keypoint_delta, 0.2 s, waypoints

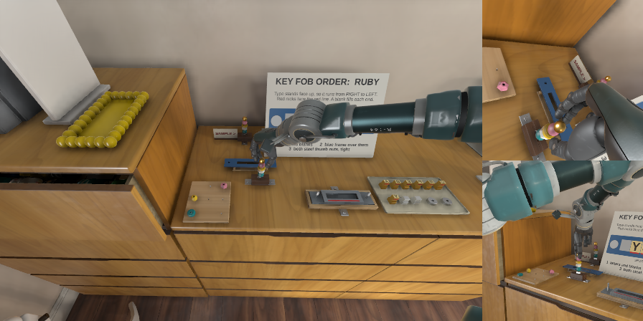R 66 438 425, 0 100 1, -62 -1 79, 27, tips 14 26 124, 24 68 126, 6 68 126, -10 40 66, -21 39 60. Base. Head 0 46. Camera 546, 0 72 70, 100 0 0

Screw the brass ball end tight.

R499500501505500496499501503t500500500i500500500m500500500r500500500l500500500 B500500500
